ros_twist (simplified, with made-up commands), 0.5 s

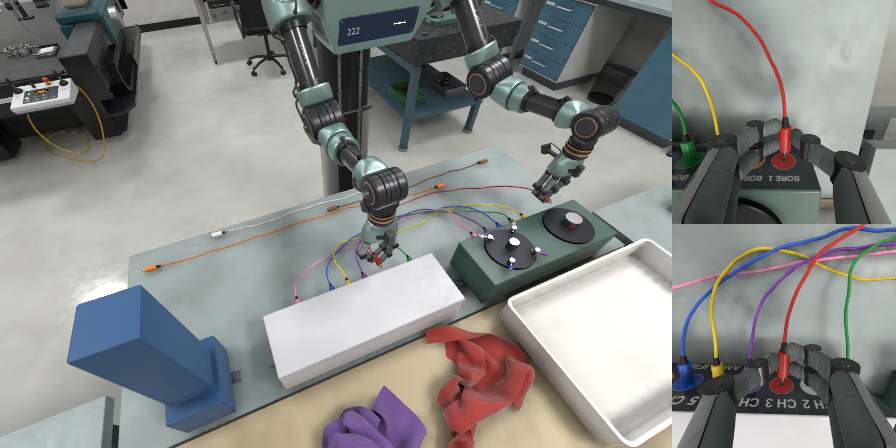R 560 -201 929, 0 0 -100, -8 100 0, 6, tips 0 -13 145, 12 10 146, -12 11 146. L 566 353 930, -1 0 -100, 5 100 0, 7, tips 0 13 145, 12 -11 146, -12 -11 146. Base. Camera 932 -445 1571, -61 23 -76, 38 92 -3

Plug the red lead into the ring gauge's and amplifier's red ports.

right_twist: {linear: {x: 0.013, y: 0.000, z: -0.034}, angular: {x: 0.00, y: 0.00, z: 0.00}}
right_gripper: {position: 0.000}
right_thumb: {thumb_x: 0.000, thumb_y: -0.001, thumb_z: 0.002}
right_index: {index_x: 0.000, index_y: 0.000, index_z: 0.000}
right_middle: {middle_x: 0.000, middle_y: 0.000, middle_z: 0.000}
left_twist: {linear: {x: 0.015, y: -0.001, z: -0.037}, angular: {x: 0.00, y: 0.00, z: 0.02}}
left_gripper: {position: 0.000}
left_thumb: {thumb_x: 0.000, thumb_y: 0.001, thumb_z: -0.001}
left_index: {index_x: 0.000, index_y: 0.000, index_z: 0.000}
left_middle: {middle_x: 0.000, middle_y: 0.000, middle_z: 0.000}
cmd_vel: {linear: {x: 0.000, y: 0.000}, angular: {z: 0.000}}
